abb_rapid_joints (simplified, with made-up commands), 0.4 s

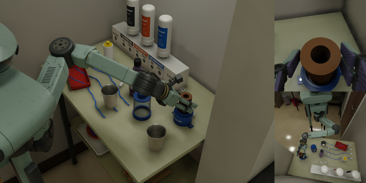R joints -32 101 84 124 124 68 -71, 723 -302 101, 65 -39 -65, -52 -86 0, 66. Torso joints 587. Base. Camera -130 -639 963, 62 41 -67, 56 -83 0
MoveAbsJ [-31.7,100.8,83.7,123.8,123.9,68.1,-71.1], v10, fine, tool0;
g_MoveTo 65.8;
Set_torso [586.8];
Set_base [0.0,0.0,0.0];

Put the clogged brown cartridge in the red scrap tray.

MoveAbsJ [-31.4,100.4,84.2,123.1,124.3,67.8,-70.8], v20, fine, tool0;
g_MoveTo 9.6;
Set_base [-0.1,0.3,0.0];
